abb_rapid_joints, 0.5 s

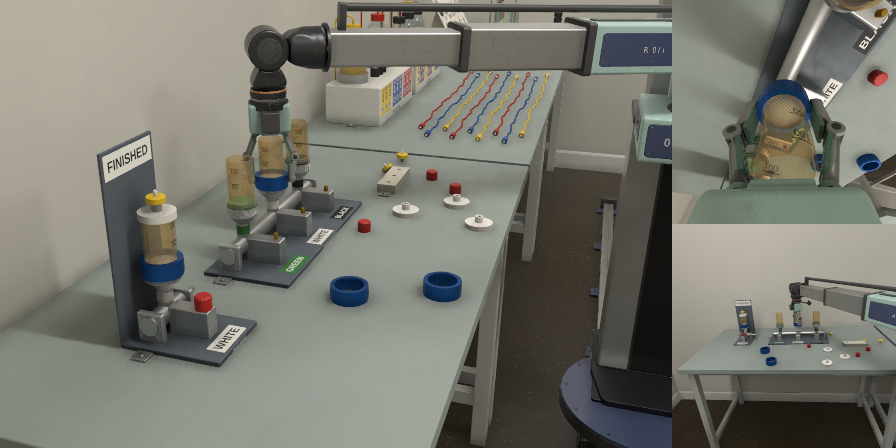R joints 59 92 216 217 0 -92 95, 511 -762 117, -1 0 -100, -45 89 0, 59. Torso joints 605. Base. Camera 1716 -231 560, -88 -30 -38, -32 95 0
MoveAbsJ [58.8,91.9,216.0,216.6,-0.2,-92.2,94.7], vmax, fine, tool0;
g_MoveTo 58.8;
Set_torso [605.4];
Set_base [0.0,0.0,0.0];

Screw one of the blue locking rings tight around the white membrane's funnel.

MoveAbsJ [58.7,91.9,216.1,216.6,-0.3,-92.2,90.3], vmax, fine, tool0;
g_MoveTo 53.9;
